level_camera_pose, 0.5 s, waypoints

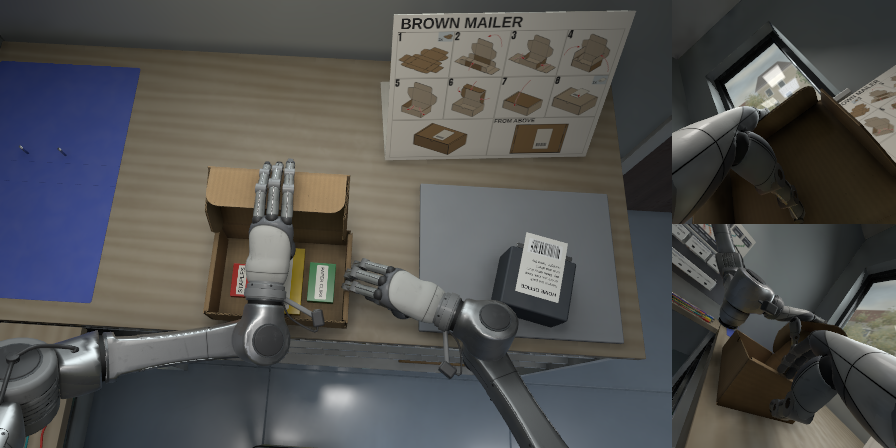R 47 949 206, -61 73 30, -66 -68 31, 40, tips 14 22 134, 25 79 135, 6 79 135, -11 79 131. L -82 847 335, 6 48 87, -3 88 -48, 104, tips 9 8 133, 26 -135 122, 6 -120 134, -12 -122 128. Base. Camera 1882, 0 94 33, 100 0 0
R512737302439573530434432531040t500500500i500500500m500500500r500500500 L480712334506548587497588452104t500500500i500500500m500500500r500500500 B500500500

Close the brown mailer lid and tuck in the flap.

R512739301440574529433433533025i500499500m500486496r500499499 L480698325507566574494575434103t499504499i499506503m501505501r501506502
